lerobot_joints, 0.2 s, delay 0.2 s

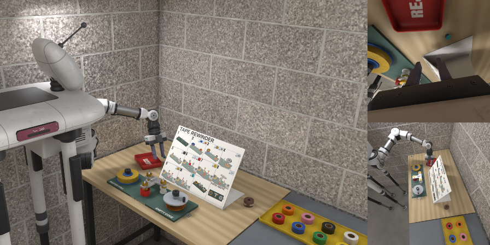R joints -59 108 106 92 52 69 -100, 759 76 103, -6 -33 -94, 98 -18 1, 38. Torso joints 642. Base. Camera -472 -1221 996, 69 63 -36, 68 -73 3
{"j1.pos": -59.3, "j2.pos": 107.6, "j3.pos": 106.3, "j4.pos": 91.7, "j5.pos": 52.1, "j6.pos": 68.9, "j7.pos": -100.2, "grip.pos": 35, "t1.pos": 642.4, "forward.pos": 0.0, "left.pos": 0.0, "turn_left.pos": 0.0}

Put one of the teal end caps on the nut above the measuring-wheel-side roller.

{"j1.pos": -50.7, "j2.pos": 101.7, "j3.pos": 111.0, "j4.pos": 79.3, "j5.pos": 53.5, "j6.pos": 64.8, "j7.pos": -105.6, "grip.pos": 35, "t1.pos": 642.4, "forward.pos": 0.0, "left.pos": 0.0, "turn_left.pos": 0.0}
